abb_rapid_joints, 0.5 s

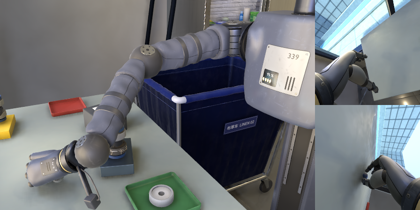R joints 85 5 -119 49 46 -80 50, 712 -220 14, -9 -76 -64, 99 -12 0, 11, tips 15 28 125, 15 65 126, 6 44 74, -10 40 66, -21 39 60. L joints 41 63 -5 122 67 -103 31, 466 363 229, 0 0 -100, -100 0 0, 96, tips 15 12 123, 21 -106 124, 4 -106 125, -13 -107 122, -28 -104 102. Torso joints 633. Base. Camera 764 430 465, -48 -79 -39, -85 52 -1
T_ROB_R: MoveAbsJ [85.3,5.4,-119.1,48.7,46.3,-80.1,49.9], vmax, fine, tool0;
T_ROB_R: g_MoveTo 11.5;
T_ROB_R: Set_thumb [15.0,27.9,124.7];
T_ROB_R: Set_index [15.4,64.7,126.2];
T_ROB_R: Set_middle [6.2,44.0,73.7];
T_ROB_R: Set_ring [-10.0,40.1,66.0];
T_ROB_R: Set_little [-21.3,38.9,59.5];
T_ROB_L: MoveAbsJ [41.0,63.4,-5.4,121.7,66.6,-102.8,31.2], vmax, fine, tool0;
T_ROB_L: g_MoveTo 96.0;
T_ROB_L: Set_thumb [15.0,12.0,123.1];
T_ROB_L: Set_index [21.1,-105.7,124.2];
T_ROB_L: Set_middle [4.0,-106.2,125.3];
T_ROB_L: Set_ring [-12.6,-106.9,121.5];
T_ROB_L: Set_little [-28.2,-104.4,102.2];
Set_torso [632.6];
Set_base [0.0,0.0,0.0];

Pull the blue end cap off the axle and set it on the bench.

T_ROB_R: g_MoveTo 0.0;
T_ROB_R: Set_thumb [16.0,35.2,122.5];
T_ROB_R: Set_index [16.4,55.2,123.9];
T_ROB_R: Set_middle [6.2,43.0,72.8];
T_ROB_R: Set_ring [-10.0,40.2,65.4];
T_ROB_R: Set_little [-21.3,38.9,58.5];
Set_base [-0.2,0.0,0.0];
